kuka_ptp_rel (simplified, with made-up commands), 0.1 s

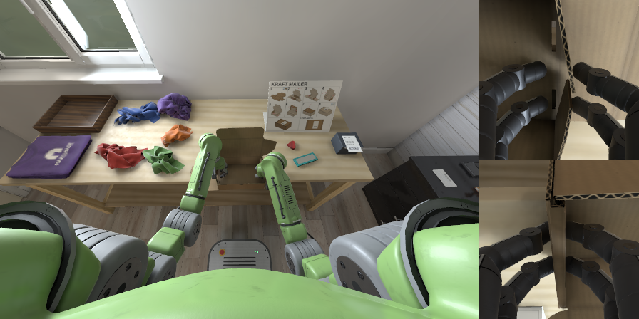R joints -12 -21 36 91 29 -104 -46, 481 -128 855, 34 0 -94, -2 100 0, 2, tips 18 -9 146, 18 9 145, -18 10 145, -18 -9 145. L joints -12 -5 39 70 47 -129 -30, 485 111 848, 0 0 -100, -2 100 0, 22, tips 18 19 146, 18 -19 146, -18 -18 146, -18 18 146. Torso joints 767. Base. Head 0 58. Camera 100 -1 1599, 53 0 -85, -1 -100 0

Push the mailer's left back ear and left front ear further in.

R: GRIP(0.0)
L: PTP_REL {A1 0.66, A2 -0.83, A3 2.11, A4 0.22, A5 1.76, A6 -2.62, A7 1.10}
L: GRIP(25.2)
L: SET_thumb({thumb_x 0.1, thumb_y -2.4, thumb_z 0.0})
L: SET_index({index_x 0.0, index_y 2.4, index_z -0.1})
L: SET_middle({middle_x 0.0, middle_y 2.4, middle_z 0.0})
L: SET_ring({ring_x 0.0, ring_y -2.6, ring_z 0.0})
